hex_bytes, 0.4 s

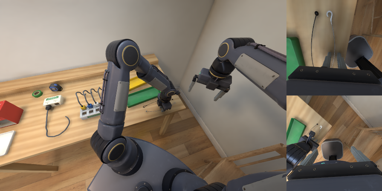R 286 406 310, 0 100 0, 89 0 -46, 110. L 133 663 369, 0 100 0, 31 0 -95, 20. Camera 679, 0 81 59, 100 0 0

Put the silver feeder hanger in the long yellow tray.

7FB7FF7FE800800800000804806828800800800D24
